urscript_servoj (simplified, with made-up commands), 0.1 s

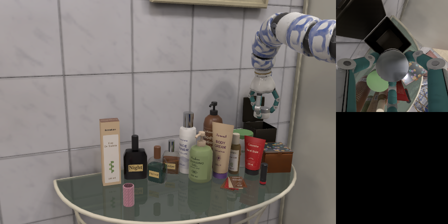R joints 34 17 -21 12 143 31 -14, 901 -341 958, 18 -22 -96, -98 -13 -15, 54, tips 0 -35 146, 32 17 146, -30 18 146. Torso joints 738. Camera -9 441 1238, 89 -38 -25, -39 -92 1
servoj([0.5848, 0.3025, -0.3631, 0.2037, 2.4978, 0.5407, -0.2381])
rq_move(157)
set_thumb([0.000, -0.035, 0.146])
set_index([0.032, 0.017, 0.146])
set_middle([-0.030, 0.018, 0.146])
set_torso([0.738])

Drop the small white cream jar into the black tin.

servoj([0.5795, 0.3432, -0.3274, 0.1540, 2.6062, 0.5171, -0.1207])
rq_move(184)
set_thumb([0.000, -0.022, 0.143])
set_index([0.016, 0.007, 0.141])
set_middle([-0.015, 0.010, 0.140])
